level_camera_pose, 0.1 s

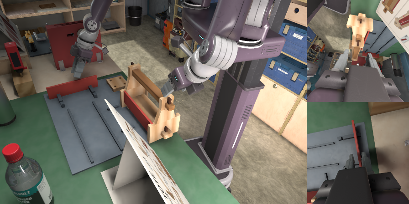R -310 549 856, -37 90 -21, -50 0 86, 25. L 79 406 563, -30 81 50, -87 -1 -50, 56. Camera 656, 3 63 77, 100 -4 0
R423637464463590479450500586025 L520601391470581550413499450056

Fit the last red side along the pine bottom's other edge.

R423637464463590479449499586025 L520602391
